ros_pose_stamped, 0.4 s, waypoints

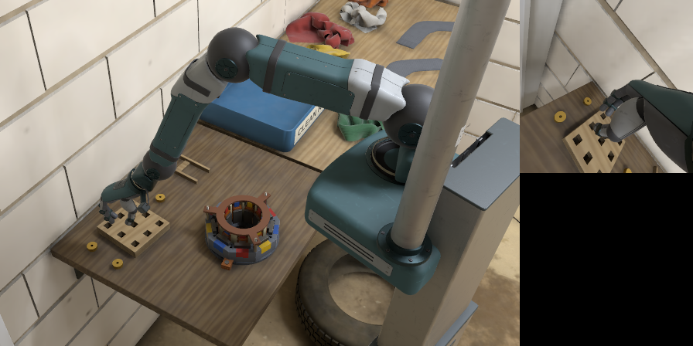R 597 304 112, 0 -1 -100, 88 48 -1, 25, tips 16 28 123, 23 68 125, 6 68 124. Base. Camera -300 812 1214, 48 -55 -68, -72 -70 5
pose: {position: {x: 0.5968, y: 0.3043, z: 0.1123}, orientation: {x: 0.511, y: 0.859, z: -0.004, w: 0.000}}
gripper: {position: 0.0249}
thumb: {thumb_x: 0.0155, thumb_y: 0.0283, thumb_z: 0.1230}
index: {index_x: 0.0234, index_y: 0.0680, index_z: 0.1247}
middle: {middle_x: 0.0064, middle_y: 0.0683, middle_z: 0.1241}
base: {forward: 0.0000, left: 0.0000, turn_left: 0.000}

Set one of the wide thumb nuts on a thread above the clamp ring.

pose: {position: {x: 0.6511, y: 0.3644, z: 0.0455}, orientation: {x: 0.496, y: 0.868, z: -0.001, w: -0.001}}
gripper: {position: 0.0336}
thumb: {thumb_x: 0.0156, thumb_y: 0.0225, thumb_z: 0.1241}
index: {index_x: 0.0243, index_y: 0.0710, index_z: 0.1249}
middle: {middle_x: 0.0064, middle_y: 0.0713, middle_z: 0.1250}
base: {forward: -0.0001, left: 0.0000, turn_left: 0.001}
